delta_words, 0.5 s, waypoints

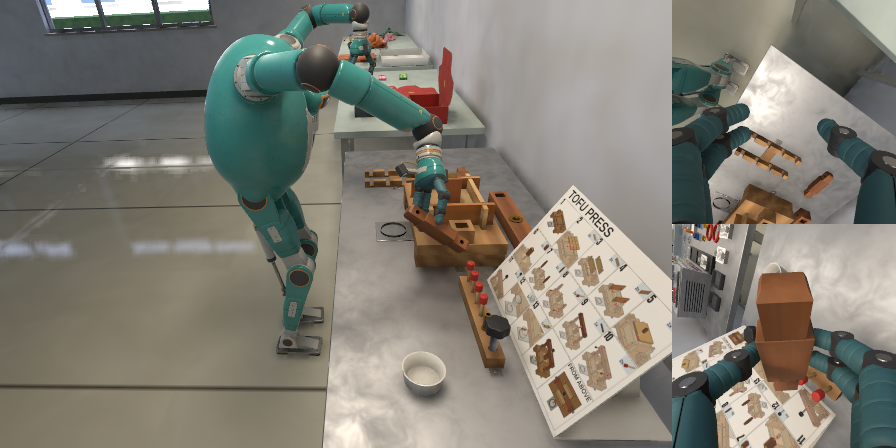R 191 476 801, -5 67 -74, -36 68 64, 38, tips 0 -27 145, 12 29 146, -12 28 146. L 84 351 1749, 0 100 0, 88 0 48, 60, tips 0 39 146, 12 -38 147, -12 -38 147. Base. Camera 1418, -2 51 86, 100 5 0

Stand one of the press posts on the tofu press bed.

R right 53 up 19 away 64 tipnear 4 ccw 21 tipleft 26 close 15t500522492i500481495m500479494 L away 1 tipaway 0 open 1t500500500i500501501m500501500 B500500500
